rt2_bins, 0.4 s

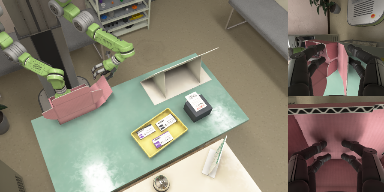R 472 -21 871, 27 -1 -96, -2 100 -1, 32, tips 18 -28 145, 18 20 144, -18 20 145, -18 -20 145. L 388 210 957, -16 -68 -72, 2 73 -69, 52, tips 18 34 147, 18 -34 147, -18 -34 147, -18 36 147. Base. Camera 1343 -22 2266, -46 26 -85, 46 89 3

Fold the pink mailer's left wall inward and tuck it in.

0 128 128 128 128 128 128 177 128 126 128 128 131 129 128 131 129 128 125 128 129 94 133 123 134 127 150 128 128 128 128 128 128 128 128 128 128 127 127 128 128 128
